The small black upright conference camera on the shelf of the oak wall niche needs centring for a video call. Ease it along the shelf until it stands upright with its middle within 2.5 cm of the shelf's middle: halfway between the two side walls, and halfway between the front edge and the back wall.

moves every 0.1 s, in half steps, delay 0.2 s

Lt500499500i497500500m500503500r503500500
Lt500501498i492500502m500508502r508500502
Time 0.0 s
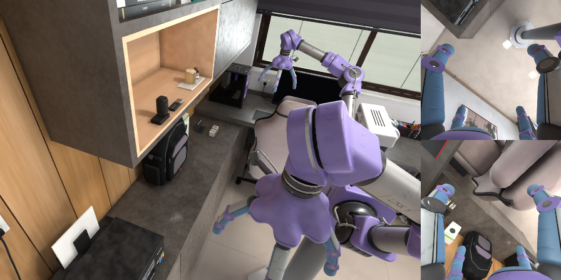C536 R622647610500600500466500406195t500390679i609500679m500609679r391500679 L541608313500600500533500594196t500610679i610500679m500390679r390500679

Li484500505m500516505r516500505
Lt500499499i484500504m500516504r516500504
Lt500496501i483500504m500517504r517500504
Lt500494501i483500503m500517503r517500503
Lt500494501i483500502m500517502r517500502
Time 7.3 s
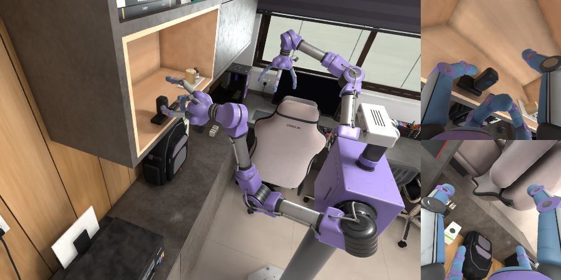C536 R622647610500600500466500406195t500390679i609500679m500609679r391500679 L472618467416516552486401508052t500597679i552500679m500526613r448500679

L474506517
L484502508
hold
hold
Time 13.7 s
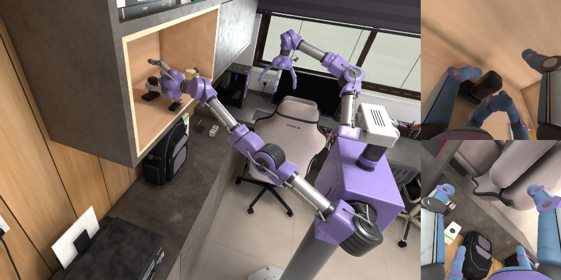C536 R622647610500600500466500406195t500390679i609500679m500609679r391500679 L448621520420521556483402512052t500597679i543500682m500526613r457500682

Li507500499r492500499
Li509500500r490500500
Li510500500r489500500
L502500499i510500500r489500500
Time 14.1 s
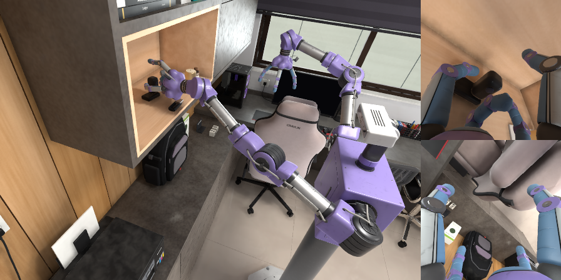C536 R622647610500600500466500406195t500390679i609500679m500609679r391500679 L448621520420521556483402512052t500597679i551500680m500526613r449500680

L509498494i510500499r489500499
L516496487i510500499r489500499
L524492478500502500500i510500499r490500499
L531486469500506500500i508500499
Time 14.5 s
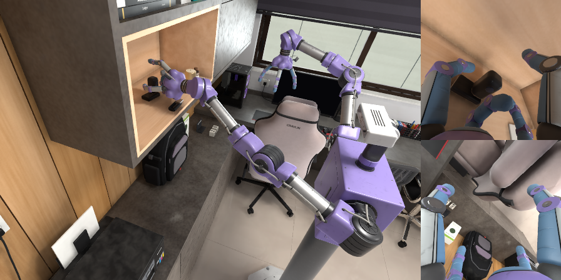C536 R622647610500600500466500406195t500390679i609500679m500609679r391500679 L449620519420521556483402512052t500597679i562500680m500526613r436500679

L538482459500508500500
L544478448500512500500
L549472438500516500500
L548466430500518500500
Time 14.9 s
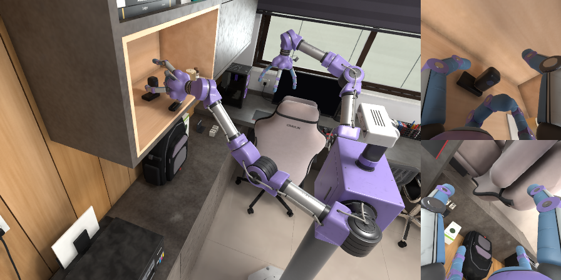C536 R622647610500600500466500406195t500390679i609500679m500609679r391500679 L455618513422521559483402513052t500597679i571500679m500526613r428500679

L547464428500520500500
L546462426499520498500
L544462425499518498500
L537466434499518498500
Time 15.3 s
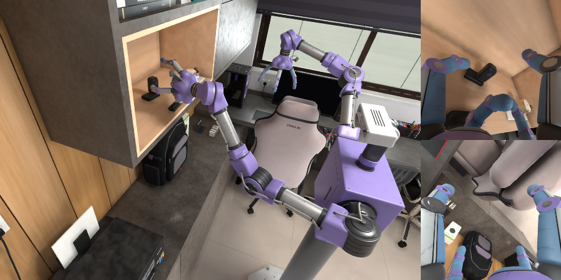C536 R622647610500600500466500406195t500390679i609500679m500609679r391500679 L467610497431520570486402514052t500597679i572500679m500526613r428500679

L530472445499516498500
L520478458500512500500
L514484471
L508492486497504499500
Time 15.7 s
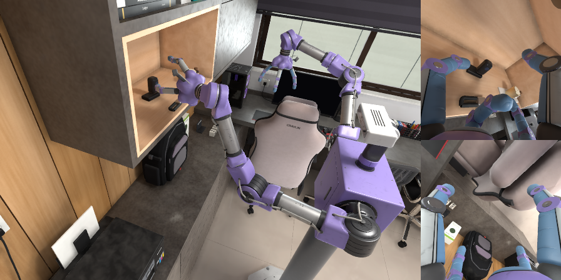C536 R622647610500600500466500406195t500390679i609500679m500609679r391500679 L474604485439521576487402516052t500597679i572500679m500526613r428500679

hold
hold
hold
hold
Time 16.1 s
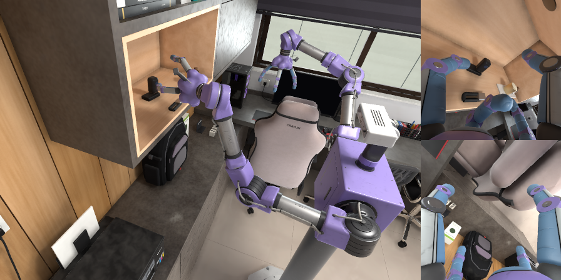C536 R622647610500600500466500406195t500390679i609500679m500609679r391500679 L476602482441521578488402517052t500597679i572500679m500526613r428500679

hold
hold
hold
hold
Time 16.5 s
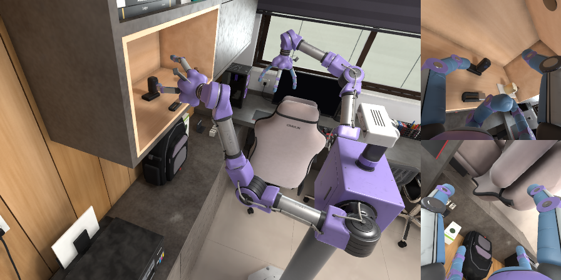C536 R622647610500600500466500406195t500390679i609500679m500609679r391500679 L476602482442521578488402517052t500597679i572500679m500526613r428500679

hold
hold
hold
hold
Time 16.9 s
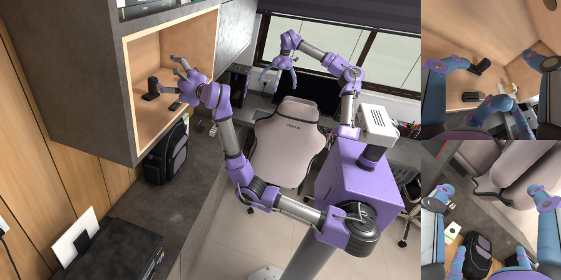C536 R622647610500600500466500406195t500390679i609500679m500609679r391500679 L476602482441521578488402517052t500597679i572500679m500526613r428500679

done
